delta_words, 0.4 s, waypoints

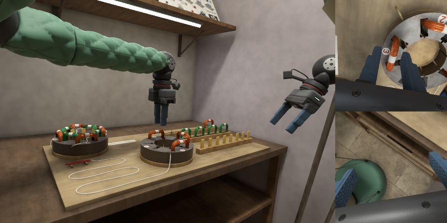R 367 120 635, -54 84 5, 11 0 99, 110. L -18 156 751, 1 100 1, 59 0 -81, 30. Base. Camera 1115, 1 15 99, 100 -6 0

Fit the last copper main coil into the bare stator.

R right 2 down 1 away 2 tipaway 0 L right 91 up 3 away 115 tipaway 0 B500500501
